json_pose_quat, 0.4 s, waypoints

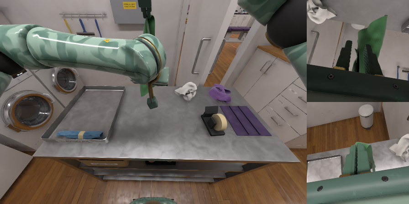R 607 22 447, 77 0 -64, 0 -100 1, 2. L 506 -1 244, 69 -11 -71, 14 99 -1, 24. Base. Head 0 45. Camera 163 0 477, 71 0 -71, 0 -100 0
{"right": {"position": [0.607, 0.022, 0.447], "rotation": [0.002, 0.906, 0.003, 0.423], "gripper": 0.002}, "left": {"position": [0.506, -0.001, 0.244], "rotation": [0.377, 0.065, 0.923, -0.031], "gripper": 0.024}, "base": [0.000, 0.000, 0.000], "head": [0.000, 0.786]}

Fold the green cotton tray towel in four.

{"right": {"gripper": 0.000}, "left": {"position": [0.520, -0.003, 0.242], "rotation": [0.379, 0.071, 0.922, -0.033]}, "head": [-0.001, 0.786]}
